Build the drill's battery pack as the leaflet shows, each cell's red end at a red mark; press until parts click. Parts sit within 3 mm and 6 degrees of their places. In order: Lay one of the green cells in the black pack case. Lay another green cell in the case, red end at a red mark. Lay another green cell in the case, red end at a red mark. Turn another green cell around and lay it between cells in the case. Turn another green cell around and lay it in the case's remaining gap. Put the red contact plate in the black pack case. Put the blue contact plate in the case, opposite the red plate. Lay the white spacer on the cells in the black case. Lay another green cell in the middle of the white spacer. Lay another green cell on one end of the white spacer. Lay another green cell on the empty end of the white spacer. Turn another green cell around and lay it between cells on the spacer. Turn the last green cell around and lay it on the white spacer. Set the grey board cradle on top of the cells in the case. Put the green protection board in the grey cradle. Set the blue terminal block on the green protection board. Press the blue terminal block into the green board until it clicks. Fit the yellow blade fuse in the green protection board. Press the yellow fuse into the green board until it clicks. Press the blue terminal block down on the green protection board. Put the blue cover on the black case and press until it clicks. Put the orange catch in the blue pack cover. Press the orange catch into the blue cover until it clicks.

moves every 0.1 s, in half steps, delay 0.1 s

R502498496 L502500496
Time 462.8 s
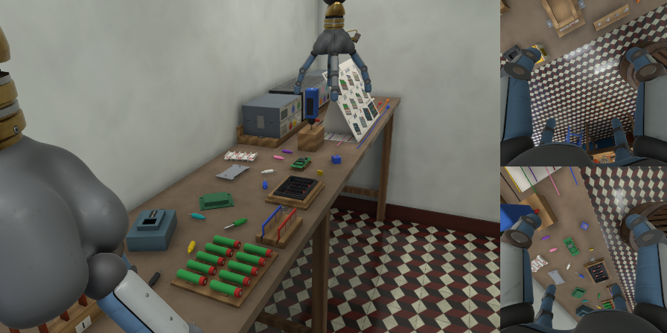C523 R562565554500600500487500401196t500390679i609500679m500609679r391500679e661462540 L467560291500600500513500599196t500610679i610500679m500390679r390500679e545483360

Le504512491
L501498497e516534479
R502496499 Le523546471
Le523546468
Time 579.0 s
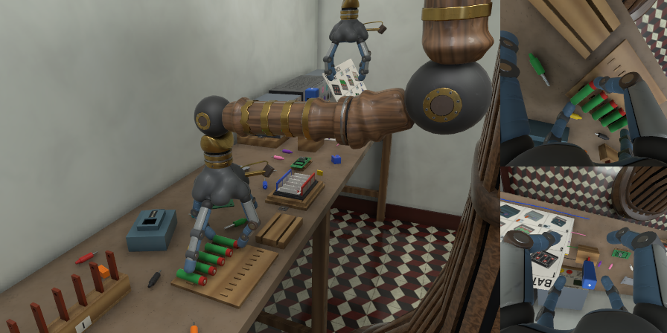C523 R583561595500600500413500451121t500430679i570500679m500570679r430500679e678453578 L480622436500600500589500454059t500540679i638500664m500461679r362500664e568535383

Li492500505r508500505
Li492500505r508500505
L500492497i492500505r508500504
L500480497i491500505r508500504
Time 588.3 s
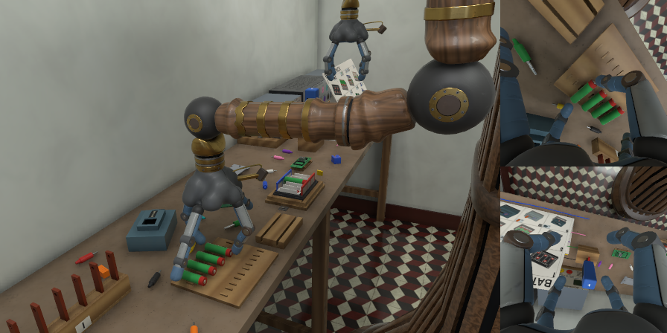C523 R583561595500600500413500451121t500430679i570500679m500570679r430500679e678453578 L477621428500600500589500454070t500545679i646500657m500455679r354500658e569534383

hold
hold
Lt500497500m500504500
Lt500495500m500506500
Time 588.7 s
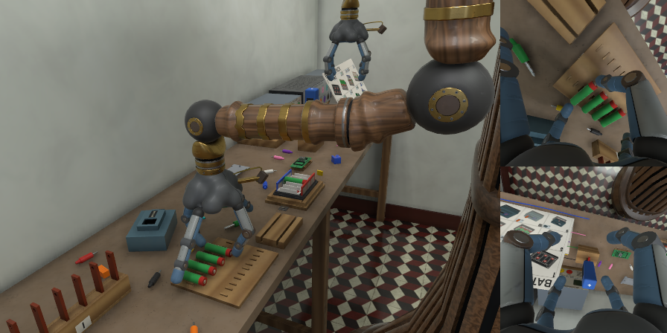C523 R583561595500600500413500451121t500430679i570500679m500570679r430500679e678453578 L477622428500600500589500454070t500544679i646500657m500455679r354500658e569534383

Lt500495500m500506500
Lt500495500m500506500
Lt500498499m500504498
Lt500495498i497500503m500508497r503500502
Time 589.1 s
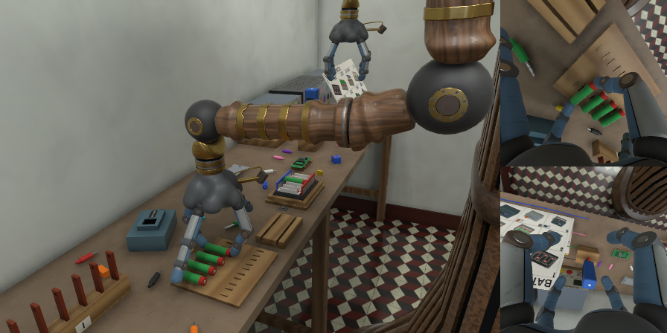C523 R583561595500600500413500451121t500430679i570500679m500570679r430500679e678453578 L477622428500600500589500454061t500540680i646500657m500459680r354500658e569534383

Lt500492497i493500506m500512495r507500506
Lt500491496i493500506m500513495r508500506
Li492500506r508500506
Lt500491497i492500506r508500506
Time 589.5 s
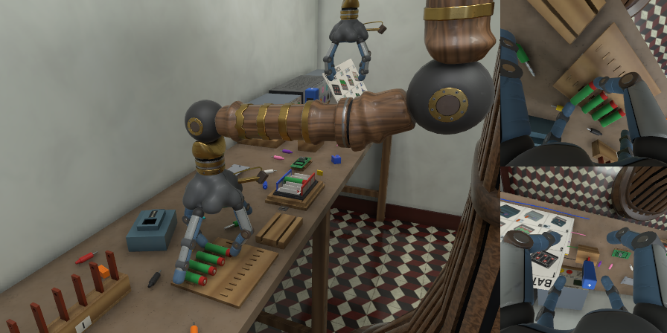C523 R583561595500600500413500451121t500430679i570500679m500570679r430500679e678453578 L477622428500600500589500454060t500539679i640500663m500460679r361500664e569534383

Li492500506r508500505
Li492500505r508500505
Li492500505r508500505
L500496497i492500505r508500505
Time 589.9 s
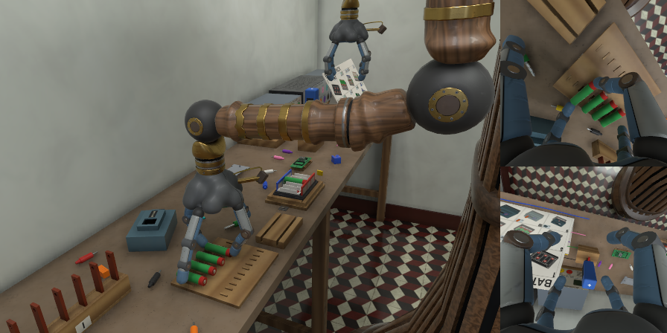C523 R583561595500600500413500451121t500430679i570500679m500570679r430500679e678453578 L477622428500600500589500454059t500539679i630500670m500460679r371500670e569534383

L500484497i492500505r509500505
L503466500i493500504r509500504
L513440513
L525422529r505500502
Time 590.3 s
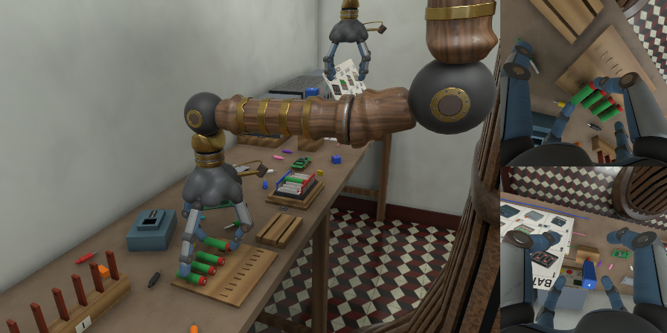C523 R583561595500600500413500451121t500430679i570500679m500570679r430500679e678453578 L477617429500600500589500454059t500539679i621500675m500460679r381500675e570534383

L543432554
L558454574i498500501
L565472585
L566482586
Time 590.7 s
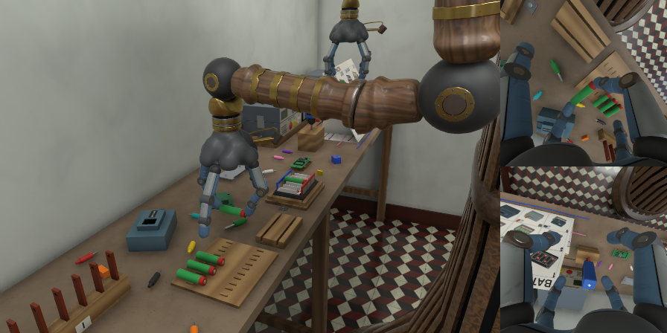C523 R583561595500600500413500451121t500430679i570500679m500570679r430500679e678453578 L487604442499600500589501454059t500539679i620500676m500460679r384500677e572534382

L568490587
L568494587
L568498587
L568500587
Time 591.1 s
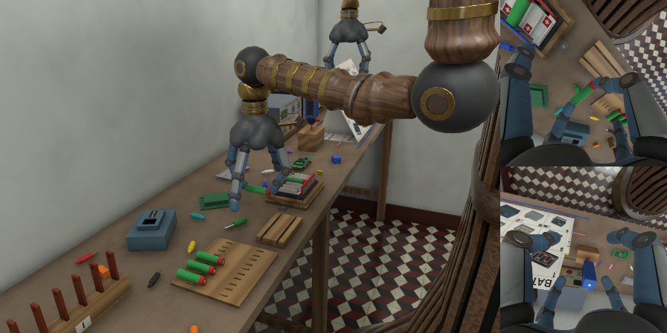C523 R583561595500600500413500451121t500430679i570500679m500570679r430500679e678453578 L502602462499600499589500454059t500539679i619500676m500460679r384500677e571534383

L565504585
L561508579
L552510566
L540512552
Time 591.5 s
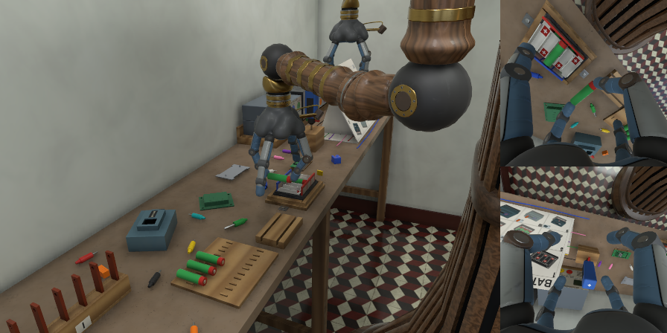C523 R583561595500600500413500451121t500430679i570500679m500570679r430500679e678453578 L516603481499600499589500454059t500539679i619500676m500460679r384500677e564535387

L528512536
L521512522
L511512512
L506510505
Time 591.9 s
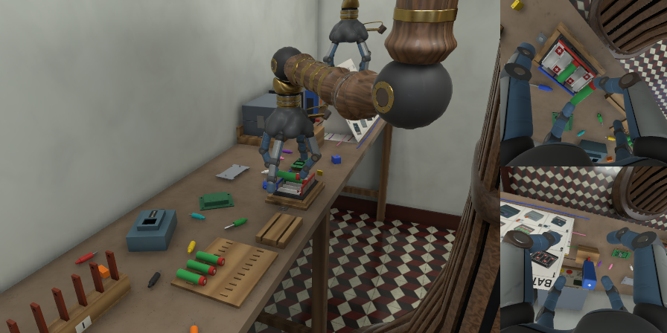C523 R583561595500600500413500451121t500430679i570500679m500570679r430500679e678453578 L522606489500600500589500454059t500539679i619500676m500460679r385500677e559535391

L504504501
L503500500
hold
hold
hold
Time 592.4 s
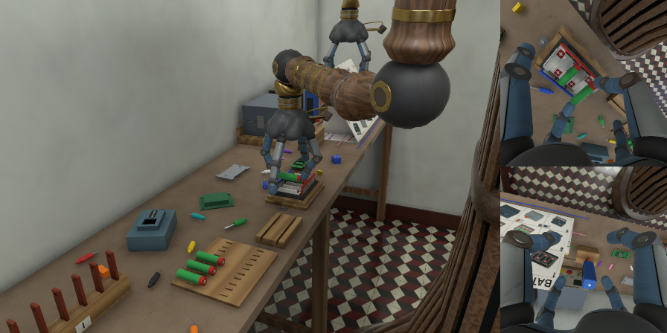C523 R583561595500600500413500451121t500430679i570500679m500570679r430500679e678453578 L522608490500600500589500454059t500539679i619500676m500460679r385500677e558535391

L500506497
L498512496
L498516496
L500516497
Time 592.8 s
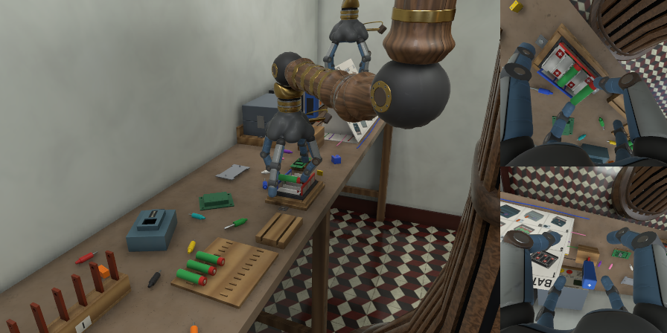C523 R583561595500600500413500451121t500430679i570500679m500570679r430500679e678453578 L522609489500600500589500454059t500539679i619500676m500460679r385500677e558535391

L501512498
L501506498t500493497i499500500m500509497
Lt500498499m500503499
L500500497t500501500i501500500m500499500
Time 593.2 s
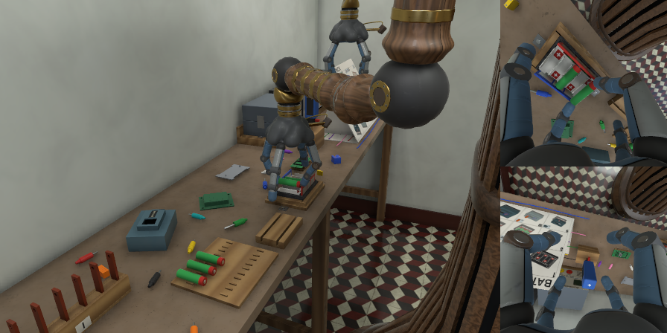C523 R583561595500600500413500451121t500430679i570500679m500570679r430500679e678453578 L522612490500600500589500454060t500539679i618500676m500460679r385500677e558535392

Lt500501500i501500500m500499500
Lt500502500m500498500
Lt500502500m500497500
Lt500503500m500496500
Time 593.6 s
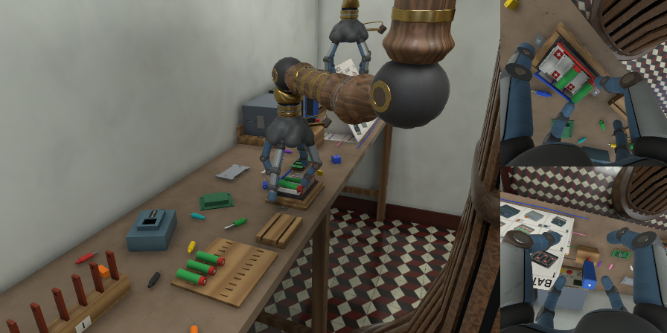C523 R583561595500600500413500451121t500430679i570500679m500570679r430500679e678453578 L522612490500600500589500454063t500542679i619500676m500459679r385500677e558535392

Lm500496500
Lt500502500i513500492m500498500r486500493
Li515500491r479500489
Li516500490r483500490
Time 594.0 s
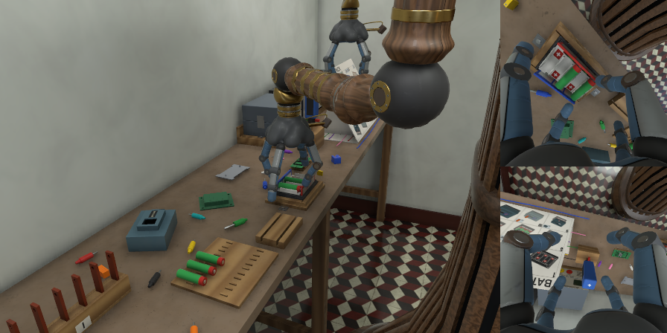C523 R583561595500600500413500451121t500430679i570500679m500570679r430500679e678453578 L522612490500600500589500454070t500544679i624500673m500455679r378500674e558535392

Li515500489r484500489
Li512500490r489500491
Li509500492r490500492
hold
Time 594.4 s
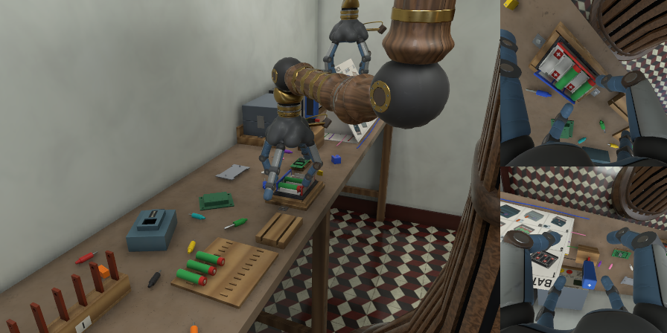C523 R583561595500600500413500451121t500430679i570500679m500570679r430500679e678453578 L522612490500600500589500454070t500545679i642500661m500455679r358500661e558535392

Li503500498r495500496
hold
Lr497500497
Lr499500499
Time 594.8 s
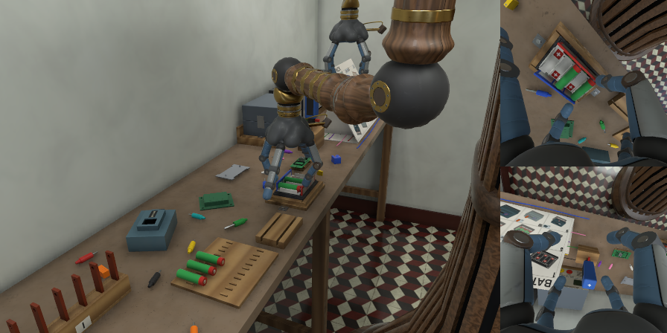C523 R583561595500600500413500451121t500430679i570500679m500570679r430500679e678453578 L522612490500600500589500454070t500545679i647500657m500455679r354500658e558535392

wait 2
L501496496
L496482489
L485468477
L465468448
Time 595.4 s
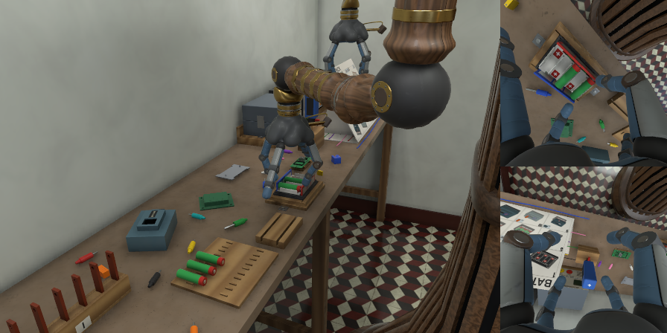C523 R583561595500600500413500451121t500430679i570500679m500570679r430500679e678453578 L522611489500600500589500454070t500545679i646500658m500455679r354500657e559535391

L447476423
L438484409
L436490405
L434496407
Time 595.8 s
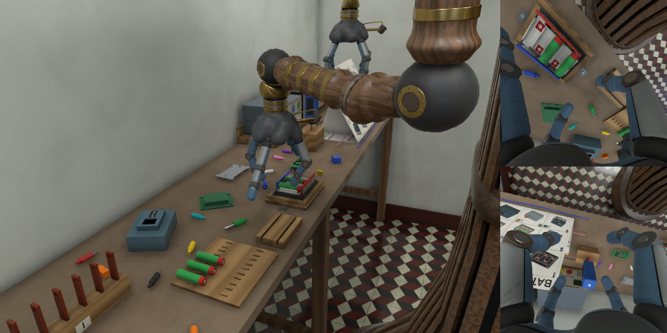C523 R583561595500600500413500451121t500430679i570500679m500570679r430500679e678453578 L511605474500600501589500454070t500545679i646500658m500455679r354500657e567535385

L436498408
L436500408
L434502407
L434504407
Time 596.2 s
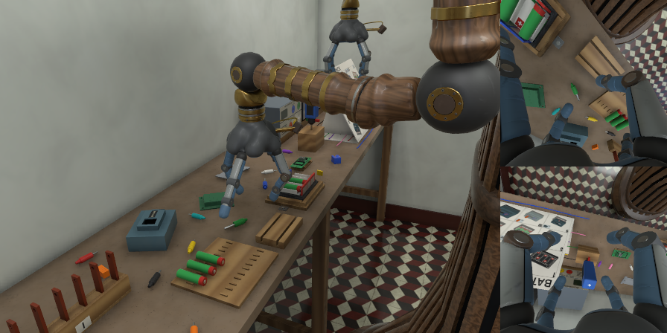C523 R583561595500600500413500451121t500430679i570500679m500570679r430500679e678453578 L497605454500600501589500454070t500545679i646500658m500455679r354500657e572534382

L436506408
L438510412
L441512417
L452516432
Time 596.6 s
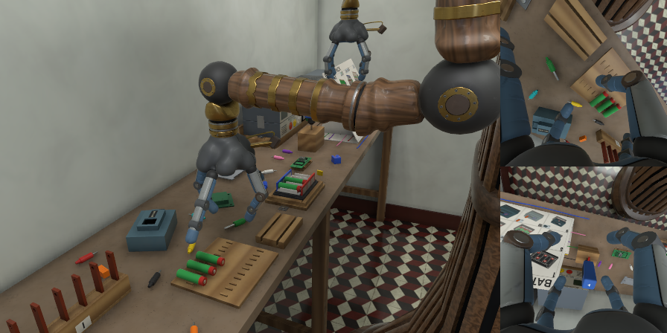C523 R583561595500600500413500451121t500430679i570500679m500570679r430500679e678453578 L483606435500600501589500454070t500545679i646500658m500455679r354500657e572534381

L465520445
L477520462
L485518474
L493514484
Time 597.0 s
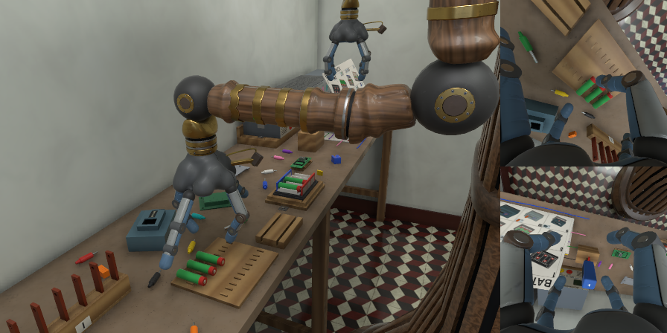C523 R583561595500600500413500451121t500430679i570500679m500570679r430500679e678453578 L475610423500600501589500454070t500545679i646500658m500455679r354500657e570534382

L496512492
L498506496
L498502496
L500500497
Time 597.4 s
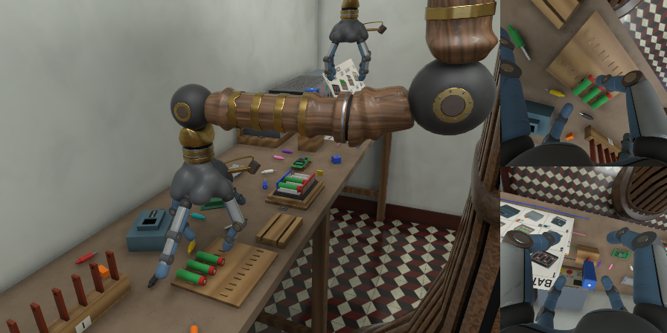C523 R583561595500600500413500451121t500430679i570500679m500570679r430500679e678453578 L473613421500600500589500454070t500545679i646500658m500455679r354500657e569534382

hold
hold
L501510498
L501520498
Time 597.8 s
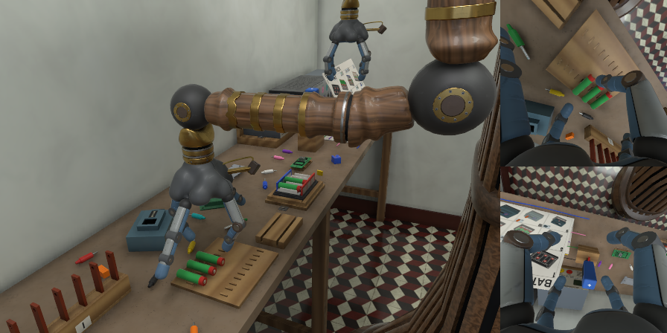C523 R583561595500600500413500451121t500430679i570500679m500570679r430500679e678453578 L473613421500600500589500454070t500545679i646500658m500455679r354500657e569534382

L500528497
L500530497
L503524497
L501518498
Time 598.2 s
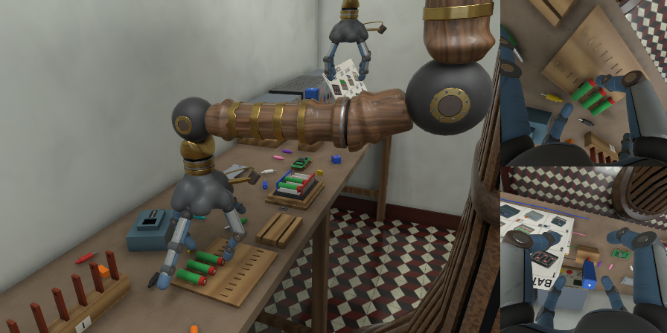C523 R583561595500600500413500451121t500430679i570500679m500570679r430500679e678453578 L473620421500600500589500454070t500545679i646500658m500455679r354500657e568535382

L501512498
L500508497
hold
hold
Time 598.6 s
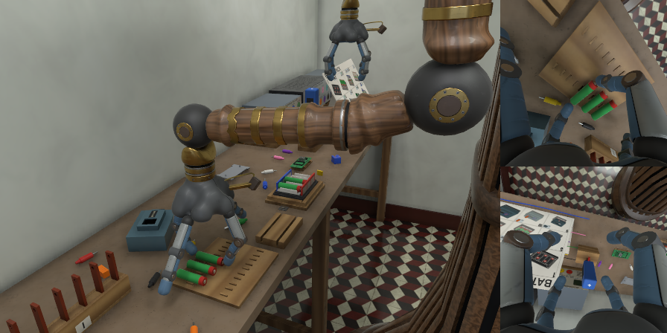C523 R583561595500600500413500451121t500430679i570500679m500570679r430500679e678453578 L473622421500600500589500454070t500545679i646500658m500455679r354500657e568535382

Lt500497500m500503500
Lt500494500m500505500
hold
Lt500494500m500505500
Lt500498499m500502499
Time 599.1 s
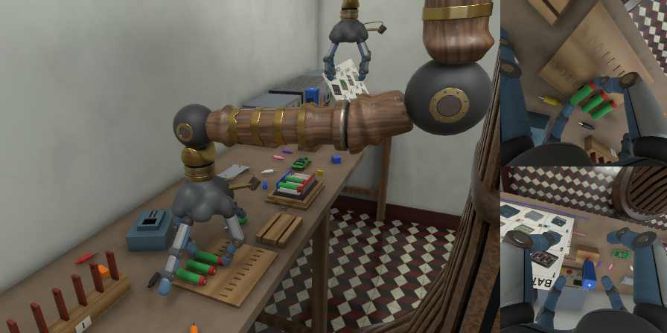C523 R583561595500600500413500451121t500430679i570500679m500570679r430500679e678453578 L473622421500600500589500454062t500540679i646500658m500458679r354500657e568535382

Lt500496498i498500501m500507497r503500503
Lt500493497i494500505m500512496r507500506
Lt500492497i492500506m500513496r507500506
Lt500491497i492500506r508500506
Li492500506r508500506
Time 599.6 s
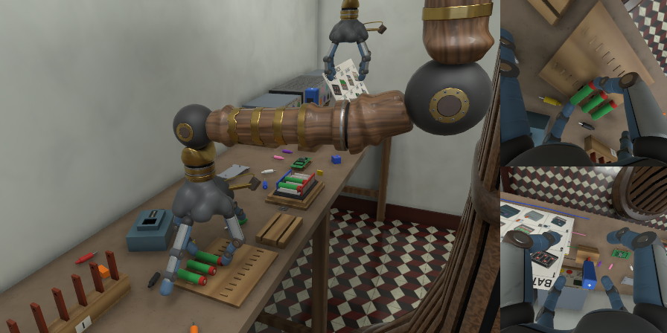C523 R583561595500600500413500451121t500430679i570500679m500570679r430500679e678453578 L473622421500600500589500454060t500539679i641500662m500460679r359500662e568535382

Li492500506r508500506
Li492500505r508500505
Li492500505r508500505
L501496498i492500505r508500505
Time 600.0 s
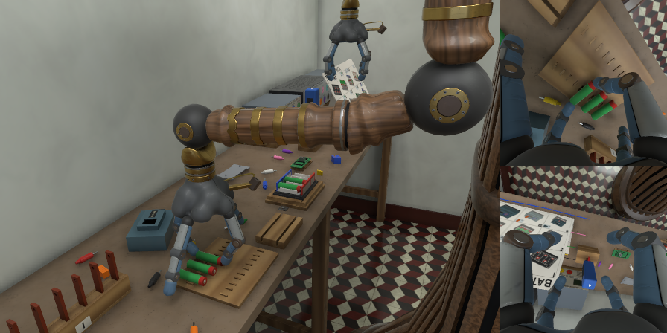C523 R583561595500600500413500451121t500430679i570500679m500570679r430500679e678453578 L473622421500600500589500454060t500539679i631500669m500460679r368500669e568535382

L501486498i492500505r508500505
L503470500i491500505r507500504
L511446512
L521428528e513498506
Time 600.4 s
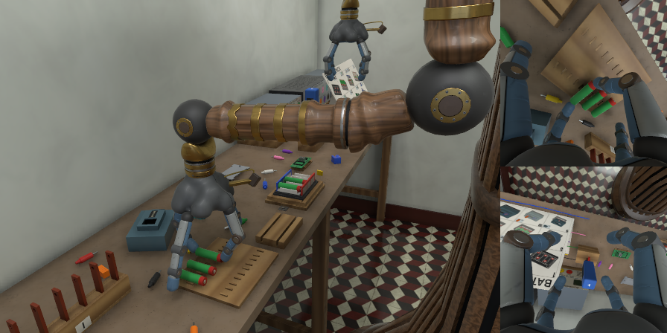C523 R583561595500600500413500451121t500430679i570500679m500570679r430500679e678453578 L473619421500600500589500454060t500539679i622500674m500460679r378500675e569535382

L538436552498500499500i497500501r502500501
L551456571
L557472581
L560480584
